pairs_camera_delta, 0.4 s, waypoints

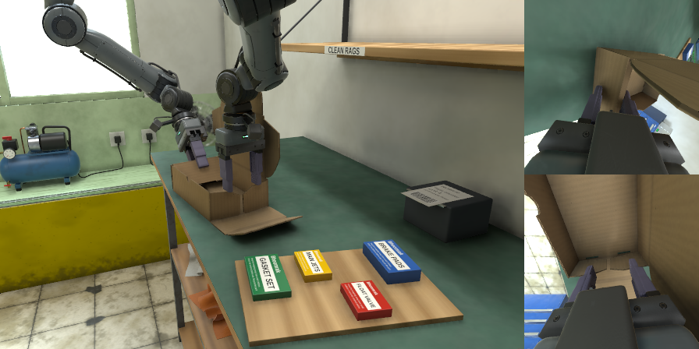R -44 16 885, 3 94 33, 84 -20 51, 62. L -164 -20 1069, 36 89 -29, 38 -42 -82, 35. Base. Camera 378, -1 -95 -32

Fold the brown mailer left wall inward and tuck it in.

R: position x=+0 y=+8 z=+0 rotation rx=-0.4 ry=-0.3 rz=+0.7 grip=+1 | L: position x=+0 y=+11 z=-1 rotation rx=+14.1 ry=-3.2 rz=+8.4 grip=-3
